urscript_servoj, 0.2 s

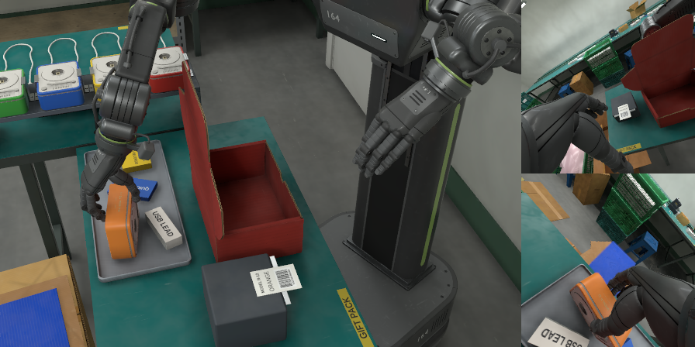R joints 89 8 -108 52 81 -66 67, 654 -51 89, -26 9 -96, 91 -29 -28, 50, tips 13 8 105, 17 70 105, 3 71 105, -10 72 102, -23 68 93. L joints 132 94 -111 133 91 -71 35, 399 300 283, -3 -18 -98, -98 17 0, 81, tips 13 10 103, 18 -89 104, 3 -90 105, -11 -90 102, -24 -88 86. Torso joints 706. Base. Camera 1009 725 852, -50 -57 -65, -75 66 -1
servoj([1.5599, 0.1311, -1.8804, 0.9016, 1.4116, -1.1562, 1.1745]) # right
rq_move(97) # right
set_thumb([0.013, 0.008, 0.105]) # right
set_index([0.017, 0.070, 0.105]) # right
set_middle([0.003, 0.071, 0.105]) # right
set_ring([-0.010, 0.072, 0.102]) # right
set_little([-0.023, 0.068, 0.093]) # right
servoj([2.3045, 1.6445, -1.9302, 2.3151, 1.5915, -1.2362, 0.6024]) # left
rq_move(0) # left
set_thumb([0.013, 0.010, 0.103]) # left
set_index([0.018, -0.089, 0.104]) # left
set_middle([0.003, -0.090, 0.105]) # left
set_ring([-0.011, -0.090, 0.102]) # left
set_little([-0.024, -0.088, 0.086]) # left
set_torso([0.706])
set_base([0.000, 0.000, 0.0000])

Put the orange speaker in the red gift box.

servoj([1.5344, 0.1249, -1.8849, 0.8886, 1.3964, -1.1360, 1.1792]) # right
rq_move(140) # right
set_thumb([0.012, 0.015, 0.105]) # right
set_index([0.017, 0.074, 0.105]) # right
set_middle([0.003, 0.059, 0.105]) # right
set_ring([-0.010, 0.061, 0.102]) # right
set_little([-0.023, 0.061, 0.092]) # right
set_base([0.000, 0.000, 0.0001])
